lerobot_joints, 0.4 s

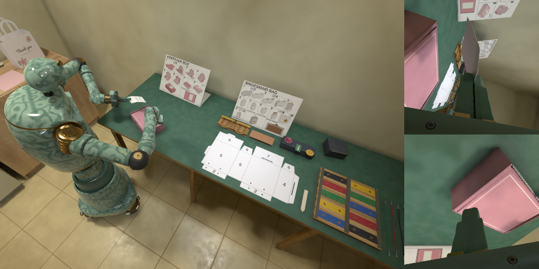R joints 80 52 -76 110 108 -79 18, 499 -163 151, 17 42 -89, -86 50 7, 0. L joints 88 52 -125 140 -13 -81 47, 451 118 179, 88 -44 -16, 18 0 98, 0. Torso joints 306. Base. Camera 215 -1007 1109, 39 49 -78, 80 -60 3
{"right_j1.pos": 80.2, "right_j2.pos": 52.5, "right_j3.pos": -75.8, "right_j4.pos": 109.7, "right_j5.pos": 108.0, "right_j6.pos": -78.8, "right_j7.pos": 18.0, "right_grip.pos": 0, "left_j1.pos": 88.5, "left_j2.pos": 52.3, "left_j3.pos": -124.9, "left_j4.pos": 140.0, "left_j5.pos": -13.4, "left_j6.pos": -81.0, "left_j7.pos": 46.7, "left_grip.pos": 0, "t1.pos": 305.7, "forward.pos": 0.0, "left.pos": 0.0, "turn_left.pos": 0.0}

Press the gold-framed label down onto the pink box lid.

{"right_j1.pos": 80.1, "right_j2.pos": 52.5, "right_j3.pos": -75.8, "right_j4.pos": 109.6, "right_j5.pos": 108.0, "right_j6.pos": -78.8, "right_j7.pos": 17.9, "right_grip.pos": 0, "left_j1.pos": 83.1, "left_j2.pos": 43.0, "left_j3.pos": -119.8, "left_j4.pos": 136.2, "left_j5.pos": -7.8, "left_j6.pos": -87.9, "left_j7.pos": 46.2, "left_grip.pos": 0, "t1.pos": 306.1, "forward.pos": 0.0, "left.pos": 0.0, "turn_left.pos": 0.0}
